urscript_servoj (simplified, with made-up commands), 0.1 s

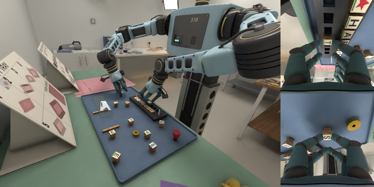R joints 71 47 -96 96 -80 78 -18, 381 -169 44, -38 19 -91, -44 -90 0, 13, tips 19 -14 130, 19 15 131, -19 6 127, -19 -4 127. L joints 77 34 -111 124 -120 48 100, 307 -14 49, 2 -42 -91, 100 4 0, 28, tips 18 21 130, 19 -24 131, -19 -21 131, -19 21 131. Torso joints 727. Base. Camera 671 471 374, -49 -75 -44, -85 52 6
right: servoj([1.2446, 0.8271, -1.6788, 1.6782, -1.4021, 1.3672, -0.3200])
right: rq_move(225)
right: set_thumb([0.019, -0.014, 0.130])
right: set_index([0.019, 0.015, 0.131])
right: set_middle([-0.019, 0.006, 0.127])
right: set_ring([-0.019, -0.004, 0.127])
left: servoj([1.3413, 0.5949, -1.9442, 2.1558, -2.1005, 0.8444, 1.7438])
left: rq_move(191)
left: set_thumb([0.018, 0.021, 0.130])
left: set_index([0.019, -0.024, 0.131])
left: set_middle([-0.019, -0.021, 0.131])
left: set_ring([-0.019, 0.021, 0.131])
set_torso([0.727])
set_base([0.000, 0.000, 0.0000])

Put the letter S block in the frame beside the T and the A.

right: servoj([1.2446, 0.8260, -1.6786, 1.6766, -1.4017, 1.3677, -0.3205])
right: rq_move(255)
right: set_thumb([0.019, 0.006, 0.120])
right: set_index([0.019, -0.017, 0.112])
right: set_middle([-0.019, -0.013, 0.115])
right: set_ring([-0.019, 0.016, 0.114])
left: servoj([1.3414, 0.5946, -1.9444, 2.1511, -2.0970, 0.8418, 1.7384])
left: rq_move(179)
left: set_thumb([0.018, 0.027, 0.132])
left: set_index([0.019, -0.023, 0.131])
left: set_middle([-0.019, -0.022, 0.131])
left: set_ring([-0.019, 0.023, 0.131])
set_base([0.000, 0.000, -0.0001])
